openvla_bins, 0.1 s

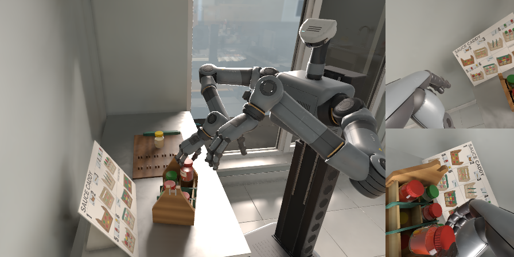R -25 141 1120, -23 68 69, -84 23 -50, 40, tips 17 16 124, 26 74 125, 6 71 125, -14 42 57. L 102 81 765, -2 89 45, 90 -17 39, 96, tips 17 13 122, 29 -106 123, 6 -107 125, -18 -107 121. Camera 811, 2 -89 -45

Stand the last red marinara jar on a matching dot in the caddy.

128 131 130 128 128 128 69 128 128 128 128 128 128 128 128 128 128 128 128 128 128 128 128 128 128 255 128 128 128 128 128 128 128 128 128 128 128 128
